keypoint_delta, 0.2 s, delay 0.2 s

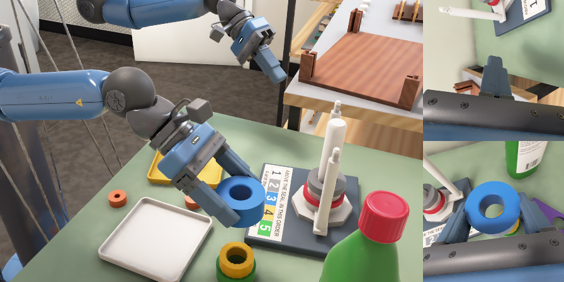R 38 422 444, 71 60 -36, -46 1 -89, 71. L 137 398 794, 54 56 -62, -37 83 42, 0. Base. Camera 1418, -1 58 81, 100 1 0

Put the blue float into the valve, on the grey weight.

R542427535498500515517500518 L500500500 B500500500
